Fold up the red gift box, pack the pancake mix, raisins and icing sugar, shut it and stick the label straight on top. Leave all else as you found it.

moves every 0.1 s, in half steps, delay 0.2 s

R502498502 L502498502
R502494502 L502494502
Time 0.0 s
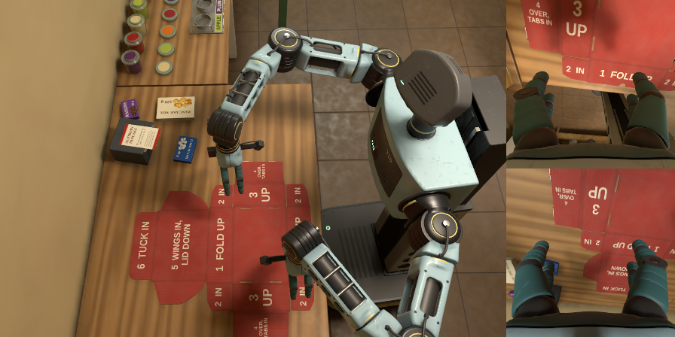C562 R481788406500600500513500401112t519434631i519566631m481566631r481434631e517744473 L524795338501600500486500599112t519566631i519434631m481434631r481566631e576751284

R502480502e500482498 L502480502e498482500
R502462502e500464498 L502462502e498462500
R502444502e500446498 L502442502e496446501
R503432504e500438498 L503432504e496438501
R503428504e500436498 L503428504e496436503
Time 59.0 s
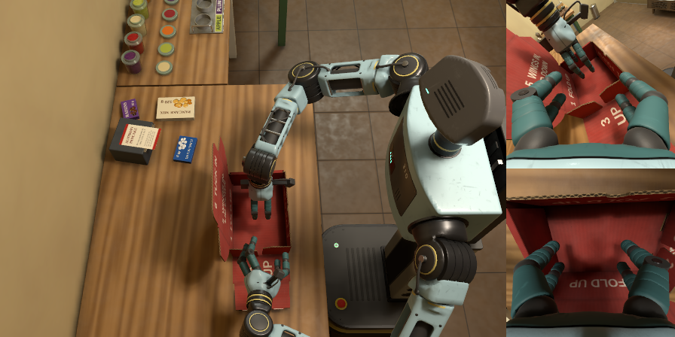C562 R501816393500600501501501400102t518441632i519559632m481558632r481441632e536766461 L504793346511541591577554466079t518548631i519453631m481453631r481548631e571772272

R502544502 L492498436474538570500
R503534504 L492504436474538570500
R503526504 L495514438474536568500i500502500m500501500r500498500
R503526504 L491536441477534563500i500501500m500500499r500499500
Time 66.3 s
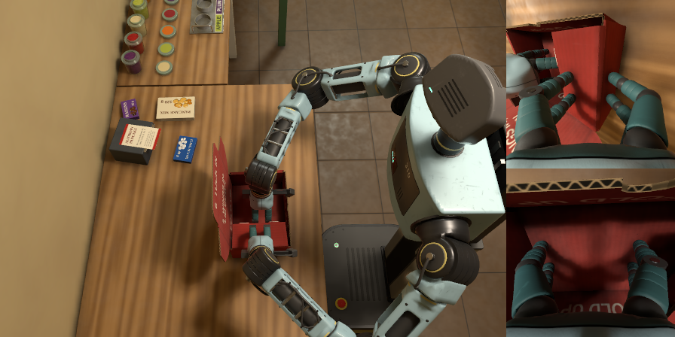C562 R501825392499600500501500400112t519434631i519567631m481566631r481434631e537768460 L501811361498587550503550413044t518531630i519470631m481471630r481532631e557775284

Ri500493502 Li500499500m500498501r500502501
Lt500502500i500498500m500497501r500503500
Rm500495502 Lm500497501
hold
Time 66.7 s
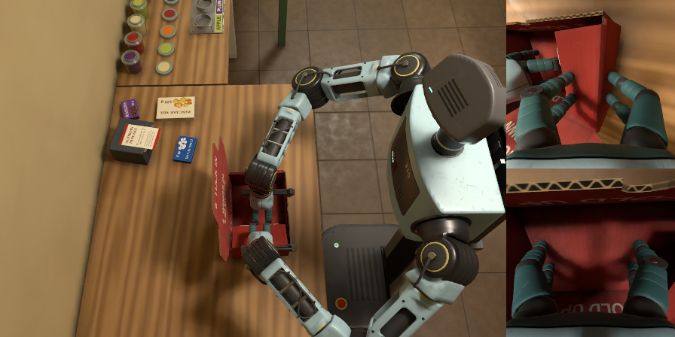C562 R501825392499600500501500400112t519434631i519566631m481567631r481434631e537768460 L500812361499590544503544410046t518532631i519470631m481469631r481533631e555775285

L498508500492500500500t500499500m500500501r500498500
L498512500482500499500t500496500i500505500m500506499r500494500
Ri500493503 L498516500475500499500t500494499i500509499m500510498r500491499
Rr500507503 L498516500473500499500t500494499i500509499m500510498r500491499
L498516498476500500500t500495500i500508499m500509499r500492499
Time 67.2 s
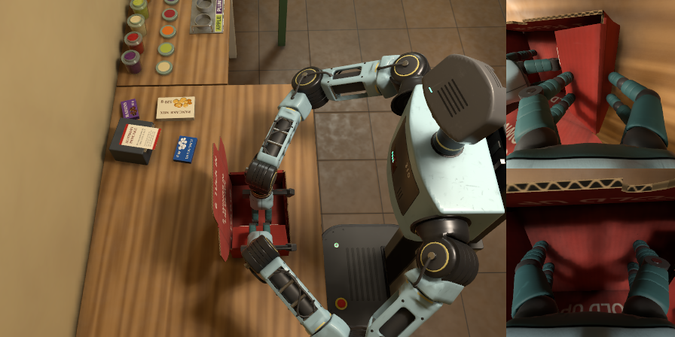C562 R501825392499600500501500400112t519434631i519566631m481567631r481434631e537768460 L500813361499592540503540408044t518530631i519471631m481470631r481531631e554774287

L497516496480500500500t500496500m500506499
L497516494486500501500
Ri500492503m500494502 L497516494490500500500m500503499
L499514492496500499500
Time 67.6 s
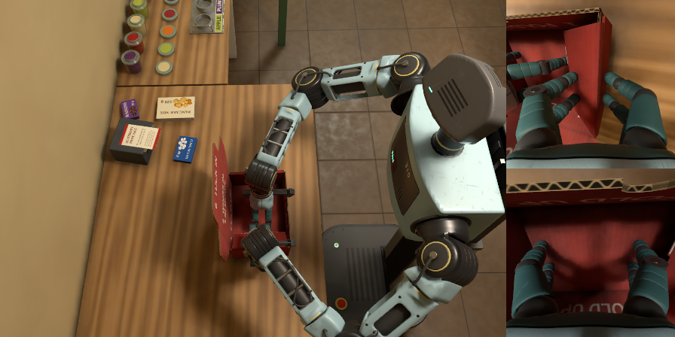C562 R501825392499600500501500400112t519434631i519567631m481566631r481434631e537768460 L500815360499596528503528404033t518525630i519476630m481477630r481525630e551774290

L499514492500500500500t500496499i500507499m500506499r500494499
L498514490506500499500
L498514490512500500500t500496499m500506499r500495499
L499514486522500500500t500496500i500507499m500507499r500495499e527500469
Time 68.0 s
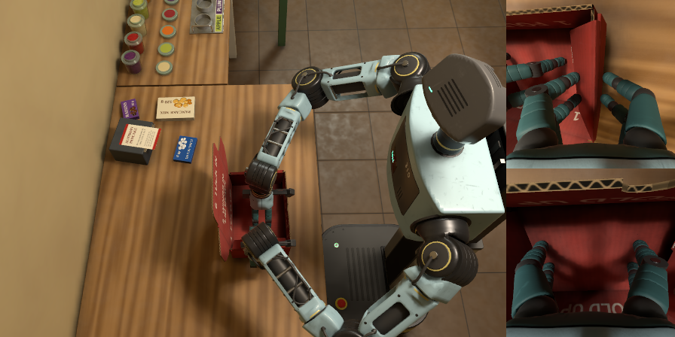C562 R501825392499600500501500400112t519434631i519566631m481566631r481434631e537768460 L500817359499597525503525403027t518522630i519479630m481480629r481521630e551774289

L499512486531500500500t500495500i500509498m500508499r500494499
L499510486529500501500i500510498m500509498r500494499
Lt500496499i500511497m500511497r500494498
Li500513496m500512496r500494498
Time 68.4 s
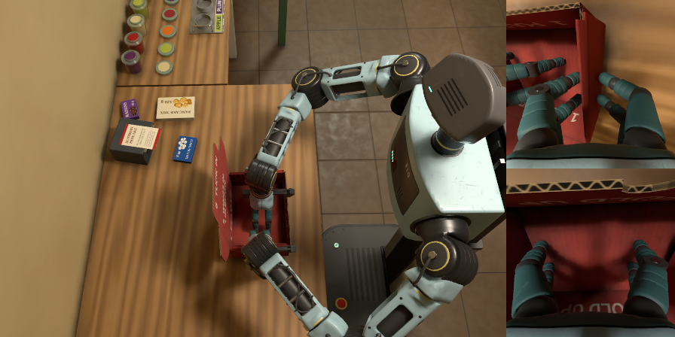C562 R501825392499600500501500400112t519434631i519567631m481566631r481434631e537769460 L500818358499593536503537407020t518517629i519481630m481481630r481516629e556774285

Ri500491503 L499506494500500498500t500497499i500514495m500514495r500493498
L499506496492500500500t500497499i500515495m500515495r500492498
Rt499506502 L497506496482500499500t500496499i500516494m500516494r500492497
L498506498475500499500t500496498i500517493m500517493r500491496
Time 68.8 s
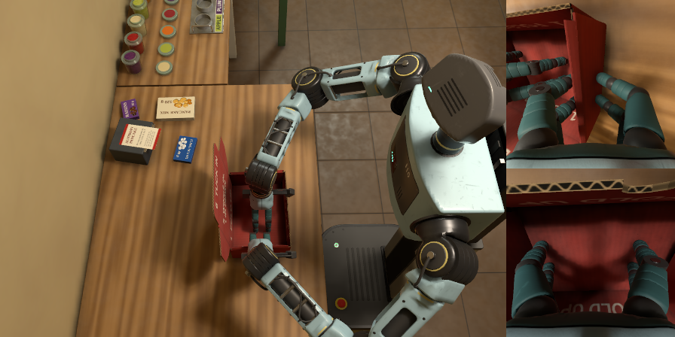C562 R501825392499600500501500400112t519434631i519567631m481566631r481434631e537769460 L500819358499591541503541409017t518515629i519481630m481482630r481514628e557774284

L498506498473500499500t500496498i500518493m500517493r500490496
Ri500491504m500494503 Lt500495498i500517493m500517493r500489496
Rr500507502 Lr500488495
Lt500495498i500515493m500515493r500487495
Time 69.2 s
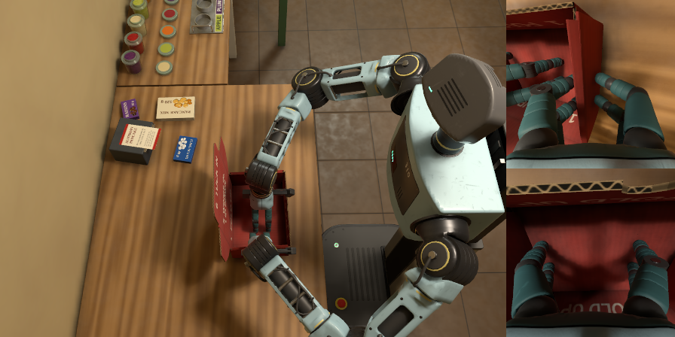C562 R501825392499600500501500400112t518434631i519566631m481566631r481434631e537769460 L500819358499595530503530405011t518513628i519486629m481486629r481512627e553774287

Rr500506502 Lt500494498i500516493m500516493r500486494
Rm500493502 Lt500494497i500517491m500517491r500485493
Ri500490503 Lt500493497i500519491m500518491r500484493
Rt500506503 Li500520490m500519490r500484492
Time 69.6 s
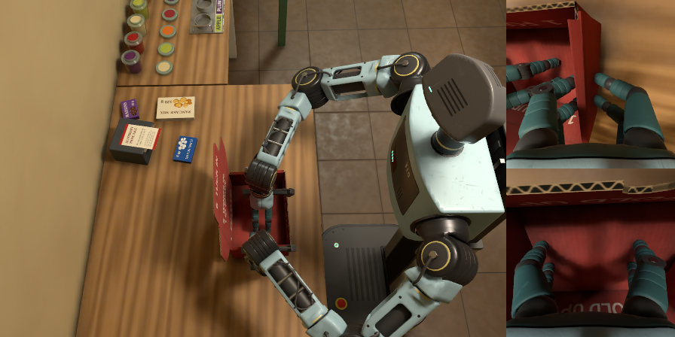C562 R501825392499600500501500400112t518434631i519567631m481567631r481434631e537769460 L500819358499596527503527404009t518512628i519487629m481487629r481511627e553774287

Lt500492497i500520490m500520490r500483491
Lt500492496i500521489m500521489r500482490
Lt500491496i500522488m500522488r500481490
Li500523487m500523487r500480489
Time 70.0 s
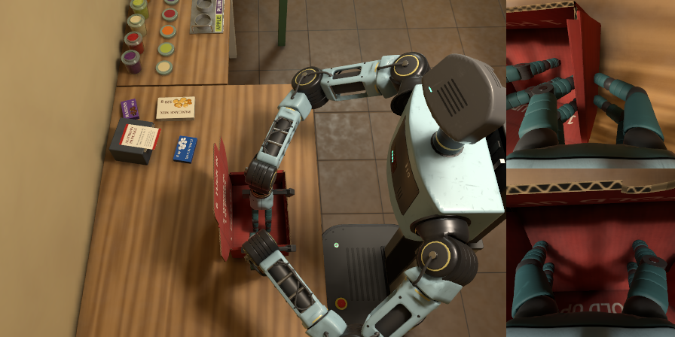C562 R501825392499600500501500400112t519433631i519566631m481566631r481434631e537769460 L500819358499596527503527404007t518511627i519487629m481488628r481511627e553774287

Lt500490496i500524487m500524487r500479489
R503524504t500507502 Lt500490495i500524486m500524486r500479488
R503486504
R503436504500502500500i500491502r500507502
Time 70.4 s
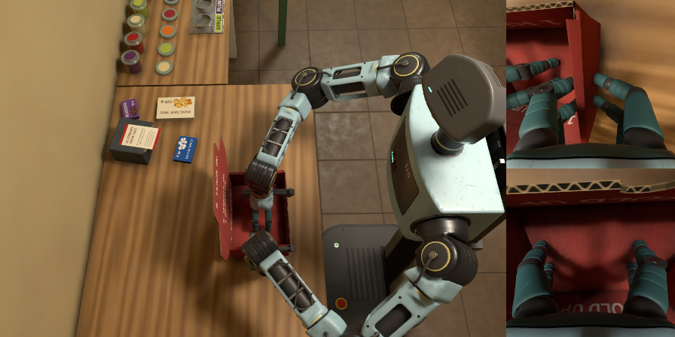C562 R501825392499600500501500400112t519434631i519566631m481566631r481434631e537769460 L500819358499596527503527404006t518510627i519488628m481489628r481510627e553774287

R500412502489516498500 Li500523487
R502406498475536495500t500501500i500498500m500498500r500502500 Lm500523487
R504426497462552491500i500499500m500498500r500502500
R503440493453562488500t500497498i500504498m500502498r500498498
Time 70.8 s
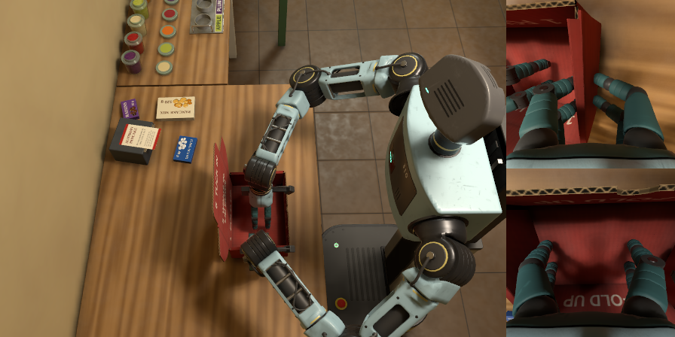C562 R501817392500600497497497400102t518440633i519558633m481561633r481440633e537766463 L500820357499596527503527404005t518510627i519489628m481489628r481510626e553774287

R502448489451566487500t500499499i500500499m500499500r500502500 L502500502
R501450484450568485500t500499499i500503499m500502499r500499499
R500454480451568487500t500501500i500498500m500497500r500503500e534522540
R501458473449568487500t500501499i500501499m500501499r500500499
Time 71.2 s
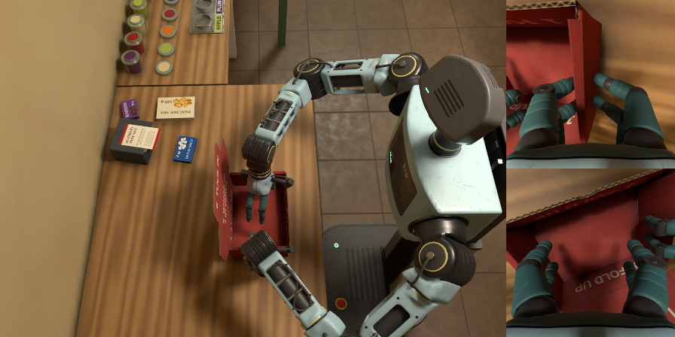C562 R501808391501597476469478408105t518438632i519559632m481560632r481440632e540768468 L500820357499596527503527404005t518510627i519489628m481489628r481510626e553774287

R502464467449566487500t500501500i500499500m500499500r500501500
R503468463448564483500t500506502i500491502m500492502r500509502
R503474461448554473500t500503500i500499500m500499500r500500499
R501478461444540462500t500503501i500496501m500495501r500505501
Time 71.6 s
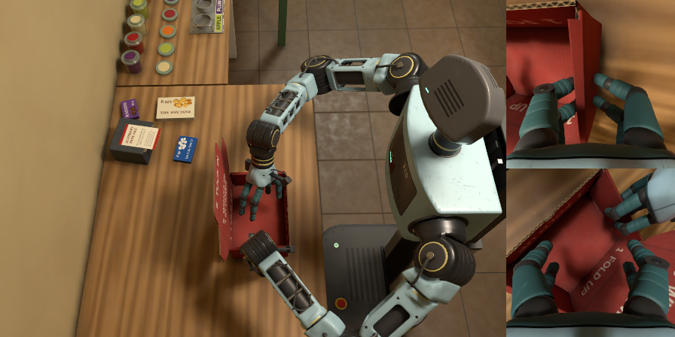C562 R501800385493585448432458439103t519440632i519559632m481560632r481442632e547774475 L500820357499596527503527404005t518510627i519489628m481489628r481510626e553774287

R499484464440526452500t500498498i500503498m500503498r500498498
R497488464438520449500t500502499i500500498m500500498r500502499
R496494466435518447500t500502499i500499499m500499499
R496500466435518447500t500504500i500497500m500497500r500503500
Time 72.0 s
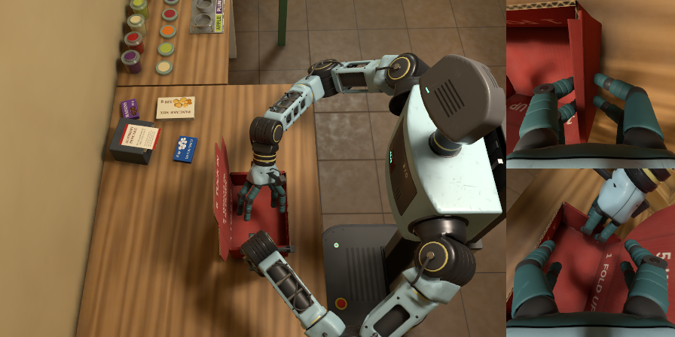C562 R501796378496568427413461469097t519442632i519556632m481556632r481445632e552780474 L500820357499596527503527404005t518510627i519489628m481489628r481510626e553774287

R496508466435518447500t500504500i500496500m500496500
R494518467438518449500t500501500i500499500m500499500
R495528460447514457500t500505501i500492501m500492501r500509501
R497536450462512469500t500504500i500496500m500496500r500504500
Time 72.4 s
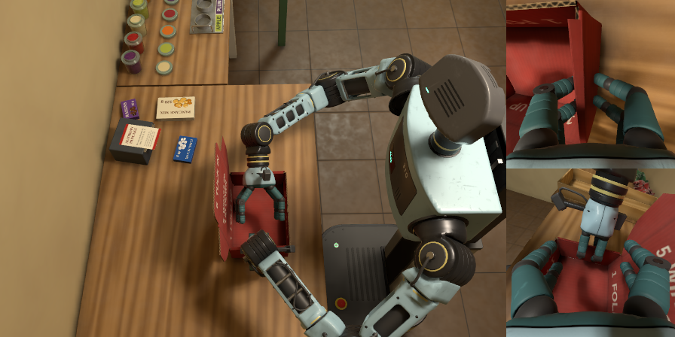C562 R500795372504538408402482489090t519447631i519553631m481554631r481448631e559789469 L500820357499596527503527404005t518510627i519489628m481489628r481510626e553774287

R499536441476508480500
R503528440t500499500
R504516455t500505500i500491500m500491500r500510500
R503508475500500500500t500501500i500499500m500499500r500501500
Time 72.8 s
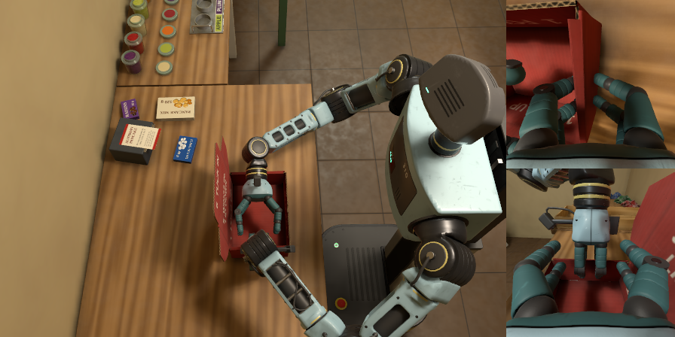C562 R500800364503517401400499496082t519451631i519549632m481549632r481452632e562794460 L500820357499596527503527404005t518510627i519489628m481489628r481510626e553774287

Rt500507500i500492500m500491500r500509500
Rt500499499i500503499m500503499r500495499 Li500521489
hold
R502498500t500497500
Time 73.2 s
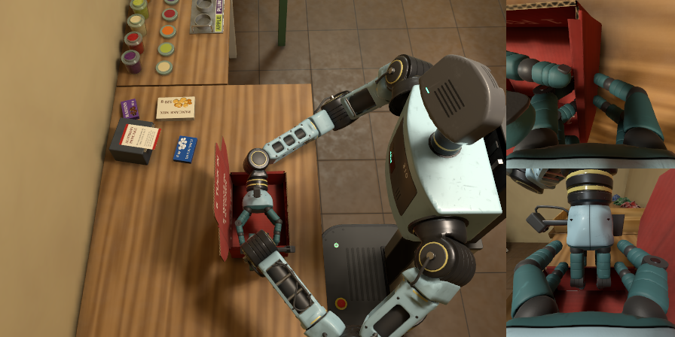C562 R500802360503516401400500497075t519454632i519545632m481545632r481457632e562795457 L500820357499596527503527404005t518510627i519489628m481489628r481510626e553774287

Ri500503500r500497500
Rm500501500
R505498503
hold
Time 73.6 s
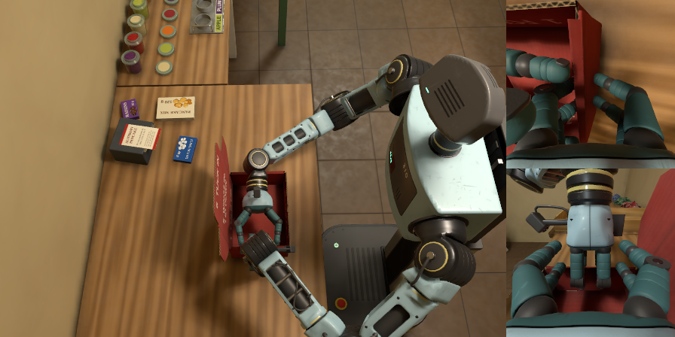C562 R500802360503516401400500497080t519452631i519548631m481548631r481452631e561795457 L500820357499596527503527404005t518510627i519489628m481489628r481510626e553774287

hold
hold
hold
R502510500 Lt500493497i500518490m500520489r500482491
R502520498 Lt500496499i500514493m500516492r500486494
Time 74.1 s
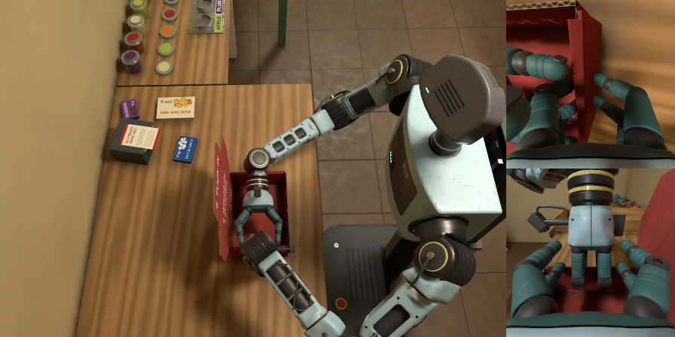C562 R500802360503516401400500497080t519452631i519548631m481548631r481452631e562795458 L500820357499596527503527404005t518510627i519489628m481489628r481510626e553774287

R502524498 L502500502496500501500t500498500i500511495m500513494r500489496
R502522498 L502500502492500500500t500498500i500508496m500511495r500491496
R502526500 L501502504490500500500t500499500i500506497m500508496r500492497
R502528500 L501502504490500500500t500499500i500504498m500506497r500493497
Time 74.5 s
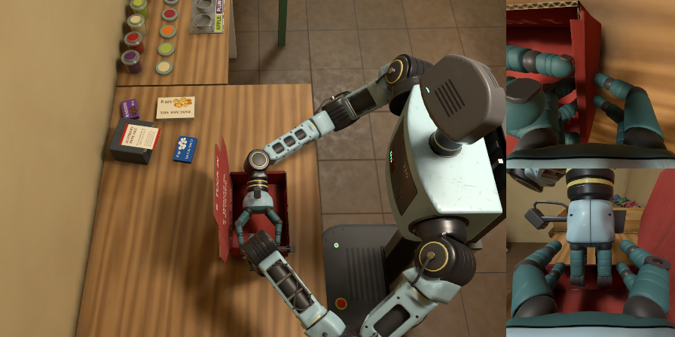C562 R500803360503515401400499497080t519452631i519548631m481548631r481451631e562795457 L500820357499597525503525403005t518512628i519490628m481490628r481511627e552773287

Rr500501500 L501502504492500500500t501500500i500503499m500505498
R502524498 Li500503499r500494498
R501522496 Li500502499m500505498r500495498
Rr500502501 Lm500504498
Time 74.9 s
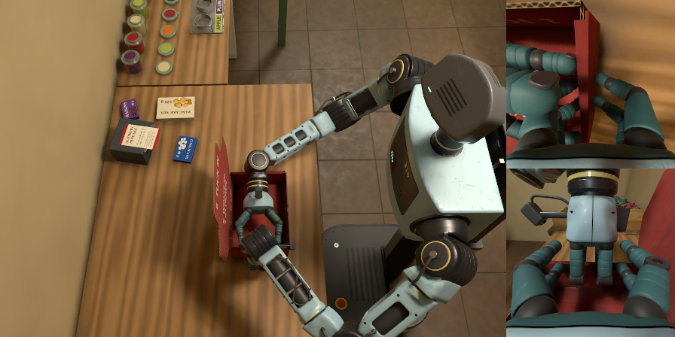C562 R500804360503515401400496496080t519452631i519548631m481548631r481451631e562795456 L500820357499598520504520402007t519512628i519489628m481489628r481511627e551773289

Rm500501501 Lt499500500
hold
Li500501499
Lr500495498
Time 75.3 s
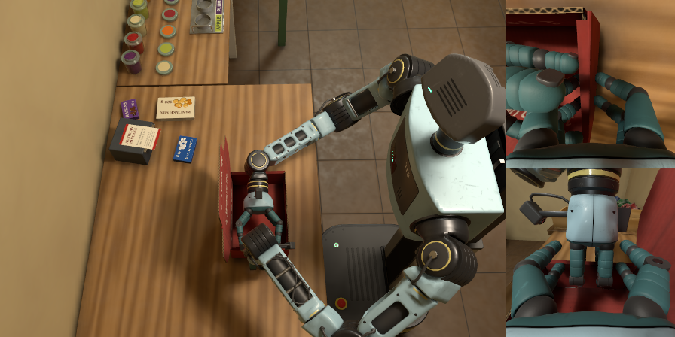C562 R500805360503515401400496496080t519452631i519548631m481548631r481451631e562795456 L500820357499598520504520402007t518513628i519490628m481490628r481512627e551773289

Rr500502501 Li500501500
Rr500503500 Lm500503499
hold
hold
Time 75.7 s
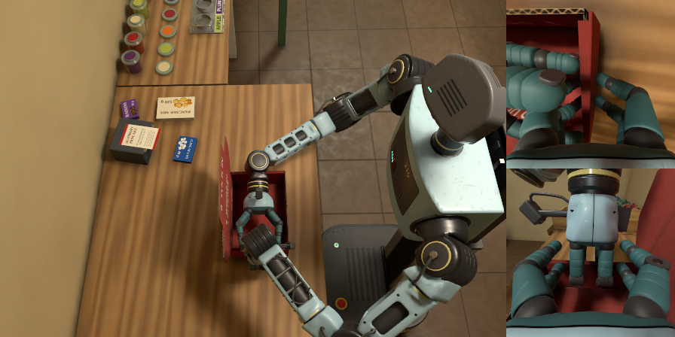C562 R500805360503515401400495496080t519452631i519548631m481548631r481451631e562795456 L500820357499598520504520402008t518513628i519489628m481490628r481512627e551773289

R502506498 L500498502494502499500
R502496498 L500496502490502500500m500502499r500496499
R501486504 L501494504484500501500i500501500m500501500r500499500
R501476518 L501494504482500501500t500501500i500499500m500499500r500501500
R504466552 L503492506482500499500t500503500i500498500m500498500r500502500
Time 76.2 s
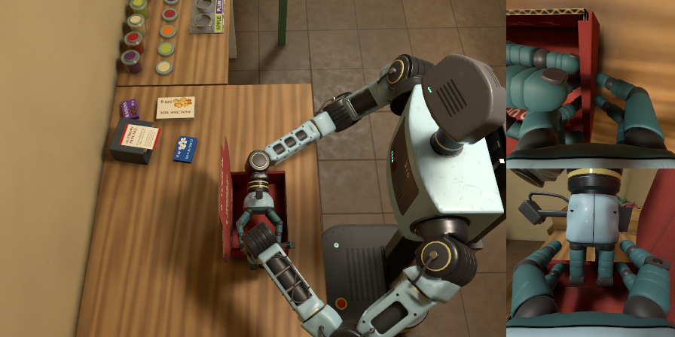C562 R500804360503516401400497497080t519452631i519548631m481548631r481452631e562795457 L500820357500599517503517401008t518513628i519489628m481489628r481512627e549773291

R507464590r500499500 L503492504482500499500t500501500i500499500m500500499r500500499
R510468620e525484579 L505492503482500499500t500502500i500498500m500498500r500502500
R511474634m500499500 L503488504482500499500t500502500i500496500m500496500r500503500
R514478638r500499500 L501458496
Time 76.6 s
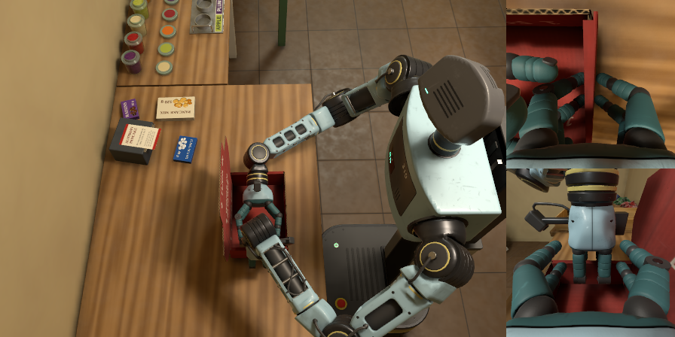C562 R500800368503516401400499497080t519452631i519548631m481549632r481453631e564794465 L500819357500600507503507400011t518515628i519488629m481488628r481514627e546772294

R517478637t500498500i500501500m500501500r500498500 L502424487t500505501i500492501m500493501r500505502
R539476631501496506500r500498500 L503396481t500506502i500492502m500492502r500506503e476440482
R562474623503492516500t500497500i500502500m500502500r500497500 L504390479498500500500i500493502m500493502r500506503e475422474
R576474614510482533500 L503416483t500504502m500495502r500505502e478430480
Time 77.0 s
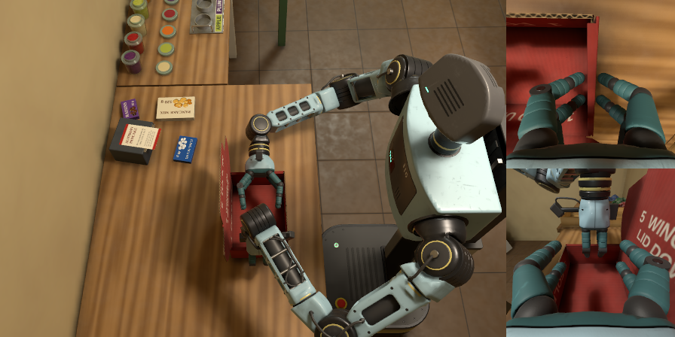C562 R501797388503516401400500497081t519452631i519548631m481548632r481452631e569792475 L500814357500600500503500400018t518518628i519483629m481484629r481517627e544770295

R579474605515474550500t500498500i500503500m500503500r500497500 Li500497501
R576474600522468563500 Lr500502501
R573474596523464569500t500498500i500503500m500503500r500497500 Lm500499500
R575474596523462571500
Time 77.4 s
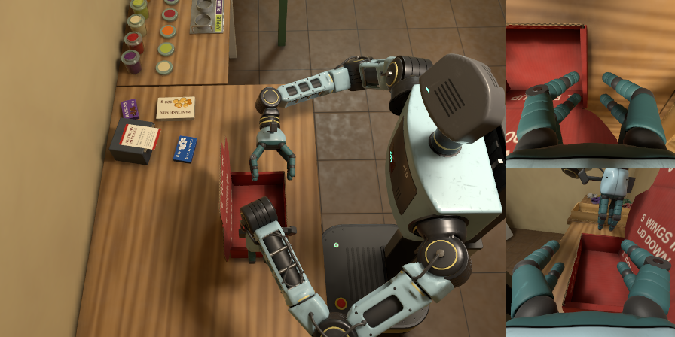C562 R513792409507523403402482489086t519449631i519551631m481551632r481449631e581784491 L500799354500600500503500400031t518524631i519477631m481477631r481523630e541759292

R575474596525462571500t500498500i500503500m500502500r500497500 Lr500501500
R577474596525462571500i500502500 L504498499
R577474596526462573500t500497500i500503500m500503500r500497500
R578474593526460573500i500502500r500498500
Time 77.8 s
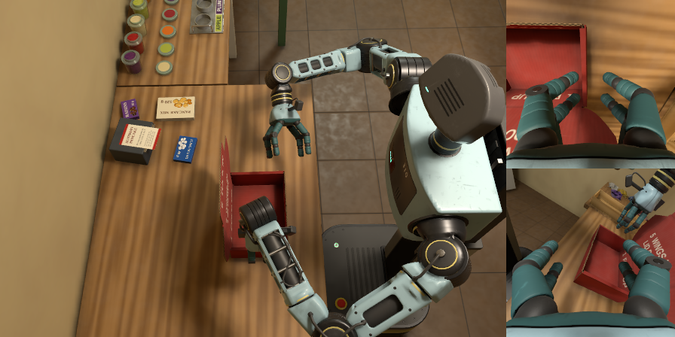C562 R524789425513540409420450467091t519447631i519553631m481553632r481447631e591775501 L500799354500600500503500400032t518524631i519476631m481476631r481524631e541759292

R578474593525460571500t500497500i500502500m500503500r500498500
R578474593525462571500
R579476595525462571500t500498500i500502500m500502500r500498500
R581476597525464569500i500502500r500498500e590514469
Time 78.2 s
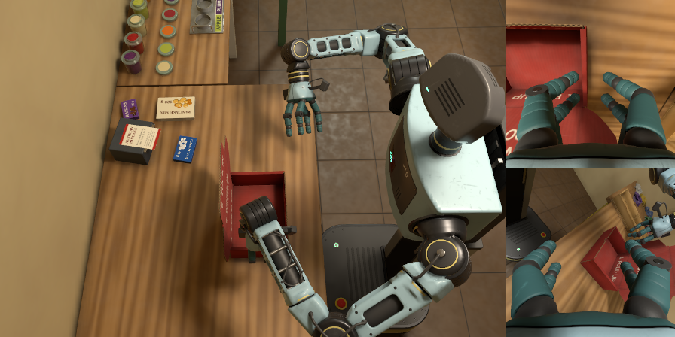C562 R534785438511554417449432448096t519444632i519556631m481556632r481444631e601771503 L500799354500600500503500400032t518524631i519476631m481476631r481525631e541759292

R582478601522466563500t500498500i500503500m500503500r500497500e595492474
R587476608516476544500e598470480
R588476610511486524500e586464482
R568480583e559472487
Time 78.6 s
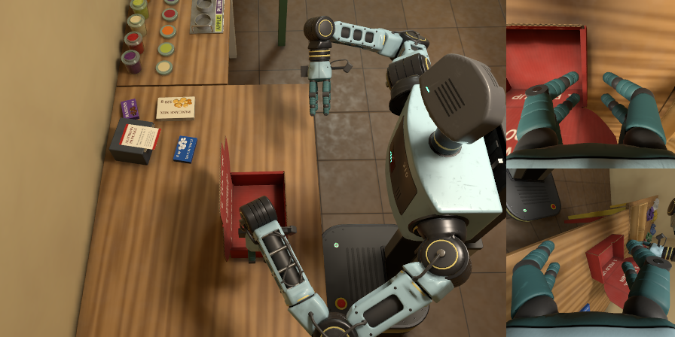C562 R548781456501568427492427432101t519441631i519558631m481559632r481441631e620773497 L500799354500600500503500400032t518524631i519476631m481476631r481525631e541759292

Re530480496
R517494517
hold
hold
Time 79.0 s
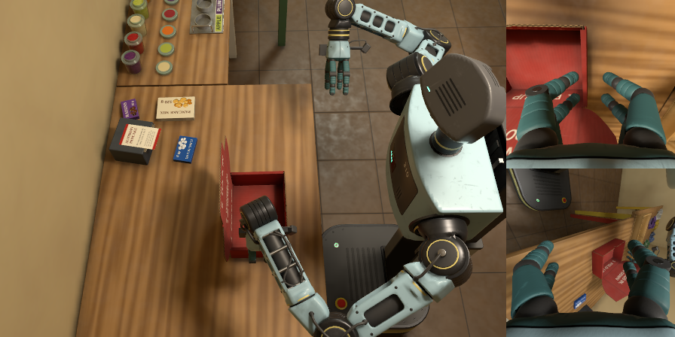C562 R557779468499570429499429430103t519441631i519559631m481560632r481441631e627770495 L500799354500600500503500400032t518524631i519476631m481476631r481525631e541759292

hold
hold
hold
L505500495
hold
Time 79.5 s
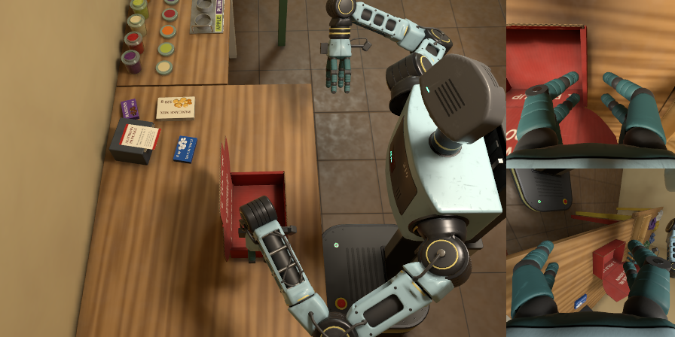C562 R558779469499570429499429430103t519441631i519559631m481560632r481441631e627769496 L500799354500600500503500400032t518524631i519476631m481476631r481525631e541759292

hold
hold
hold
B500499501
B499494508
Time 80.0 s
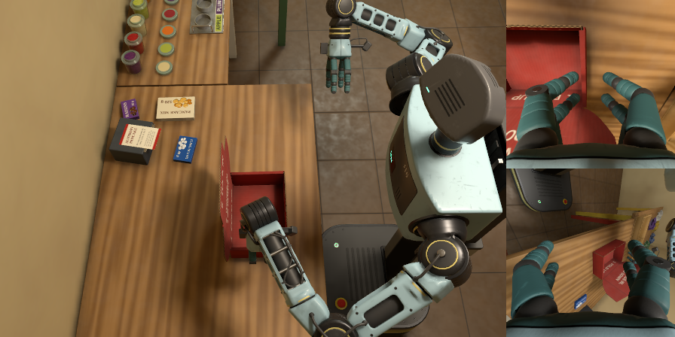C562 R558779469499570429499429430103t519441631i519559631m481560632r481441631e627769496 L501799354500600500503500400032t518524631i519476631m481476631r481525631e541759291

B499486521
B498475536
B498466549
B497458560
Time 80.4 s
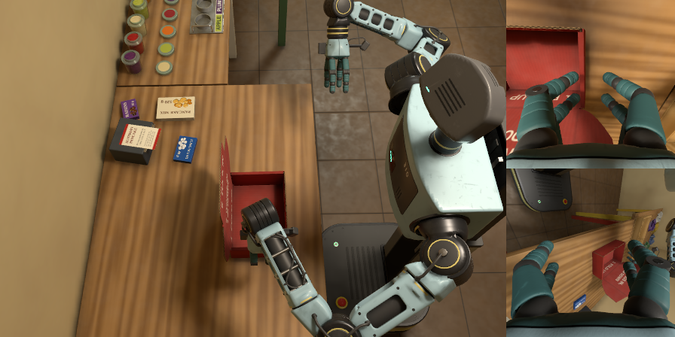C562 R555778470502571429502429429103t519441631i519559631m481560632r481441631e622769501 L502799352500600500507500400032t518524631i519476631m481476631r481525631e547759293

R501502506 B498452569
B498448574
B498447577
B498448576
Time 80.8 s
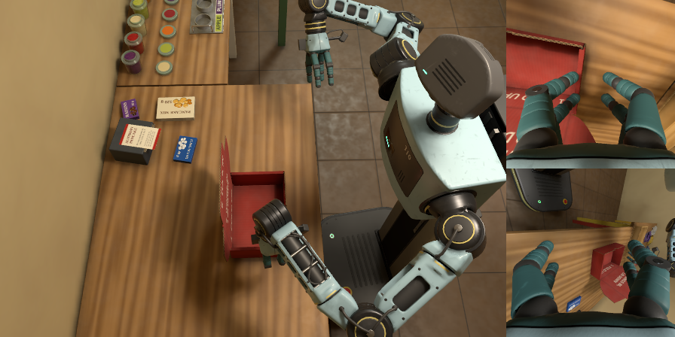C562 R541778477515571431515429431103t519441631i519559631m481560632r481441631e599769520 L510799352500600500525500403032t518524631i519476631m481476631r481525631e566759301

B498450573
B498454566
B498461557
B499469545
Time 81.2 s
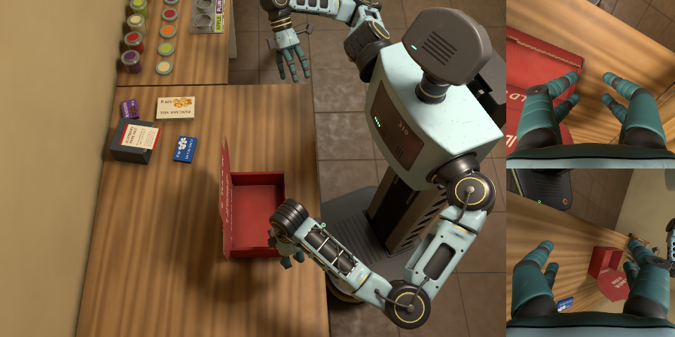C562 R524779480528570435528429435103t519441631i519559631m481560632r481441631e578769532 L518799352500600500543500410032t518524631i519476631m481476631r481525631e581759310

B499478532
B499488518
hold
hold
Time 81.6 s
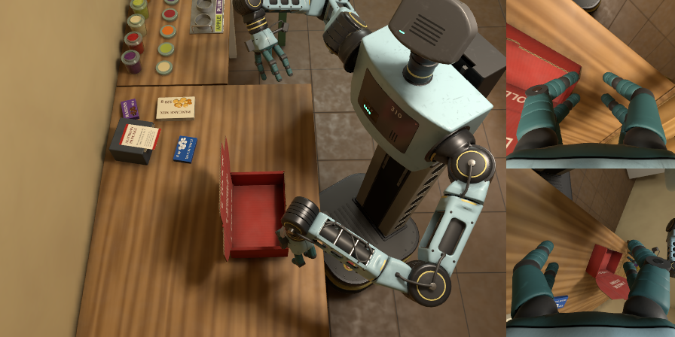C562 R512779481537570439537429440103t519441631i519559631m481560632r481441631e556769540 L524799353500600500555499417032t518524631i519476631m481476631r481525631e593759321

hold
hold
hold
hold
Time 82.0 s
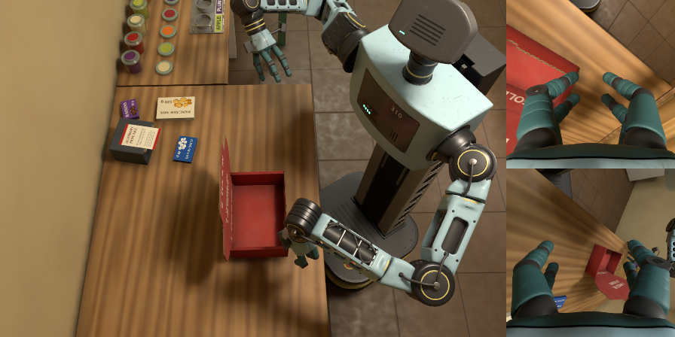C562 R512778480537571440537429440103t519441631i519559631m481560632r481441631e557769540 L525799352500600500556500417032t518524631i519476631m481476631r481525631e592759321

hold
hold
R460516501504504501500
R414534506511508504500
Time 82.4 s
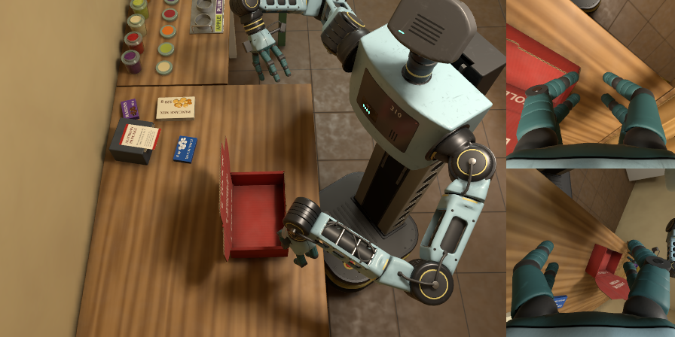C562 R512779481537570440537429440103t519441631i519559631m481560632r481441631e557769540 L525799353500600500556500417032t518524631i519476631m481476631r481525631e592759321

R376548509526516507500
R361554510539524511500
R359554508550530515500e403432506
R361554506552534519500e405420502
